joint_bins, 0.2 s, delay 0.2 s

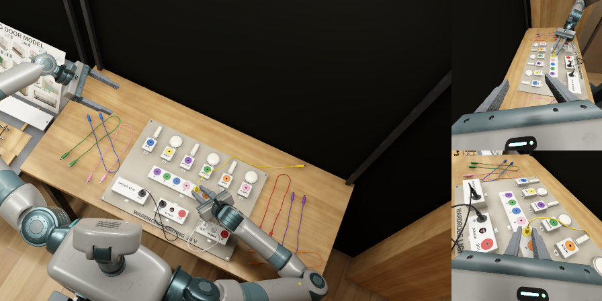R joints 46 50 -75 132 38 -48 24, 491 -54 57, 38 65 -66, 87 -50 0, 26. L joints 111 76 -116 99 143 -54 -70, 591 355 277, 25 -77 -59, -95 -31 0, 99. Torso joints 766. Base. Camera -93 -246 1751, 42 9 -90, 42 -90 11

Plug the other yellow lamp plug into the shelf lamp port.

157 135 126 128 174 114 105 53 128 128 128 127 128 128 128 198 128 128 128 128
